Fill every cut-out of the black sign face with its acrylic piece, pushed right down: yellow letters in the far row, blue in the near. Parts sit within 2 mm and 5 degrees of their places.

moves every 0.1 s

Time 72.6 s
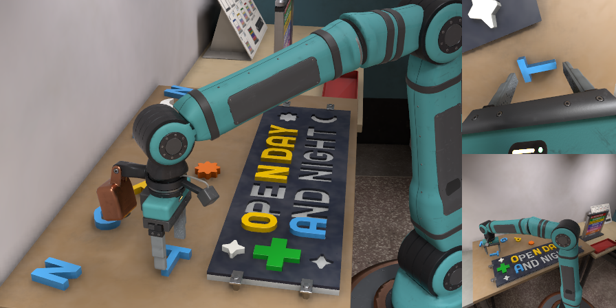C528 R472674477500600500472500404084

R501508501
R501512501500501500500
R501512501
R501509501
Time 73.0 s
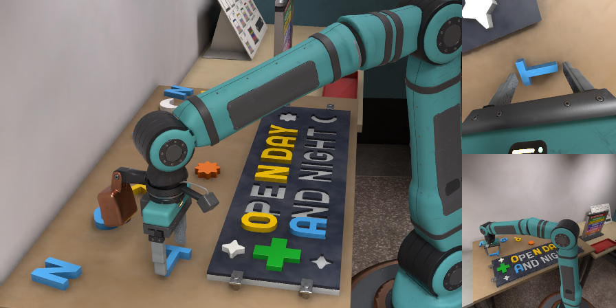C528 R472678477500600500471500404084

R501505500500500500460
R501501500500500500460
R501499500500500500460
R501499501500500500490
R501498501500500500490
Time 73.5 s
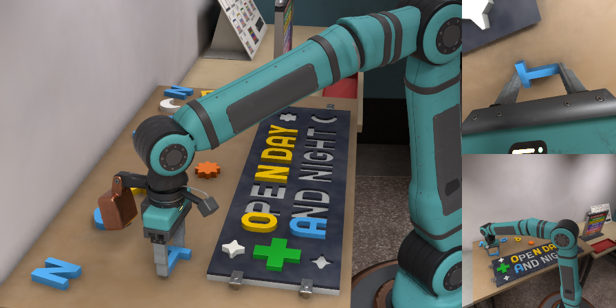C528 R472679477500600500471500404069

R501489501500500500490
R501479502
R504469506500498501500
R510464514500495500500
